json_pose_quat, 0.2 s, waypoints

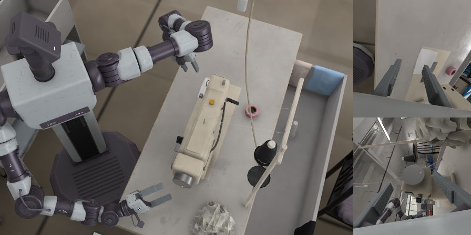R 477 240 931, 7 98 21, 20 19 -96, 104. L -36 604 839, 30 30 -91, 64 64 42, 51. Camera 870 98 2419, -40 19 -90, 41 91 1
{"right": {"position": [0.477, 0.240, 0.931], "rotation": [0.772, -0.627, -0.035, -0.099], "gripper": 0.104}, "left": {"position": [-0.036, 0.604, 0.839], "rotation": [0.081, 0.371, 0.903, 0.200], "gripper": 0.051}}

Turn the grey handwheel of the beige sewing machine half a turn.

{"right": {"position": [0.478, 0.239, 0.931], "rotation": [0.772, -0.626, -0.036, -0.099]}, "left": {"position": [-0.036, 0.603, 0.840], "rotation": [0.081, 0.372, 0.903, 0.201]}}
